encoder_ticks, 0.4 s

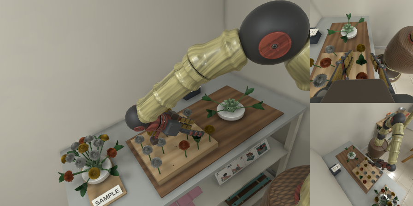R joints -58 12 28 90 -34 86 145, 388 290 182, 22 -71 -67, -96 -29 0, 58. Torso joints 116. Base. Camera -161 455 761, 81 -5 -59, -21 -96 -20
1383,2188,2367,3074,1664,3029,3700,58,116,0,0,2048

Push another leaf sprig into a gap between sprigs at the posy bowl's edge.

1384,2196,2377,3077,1662,3012,3711,58,116,0,0,2048
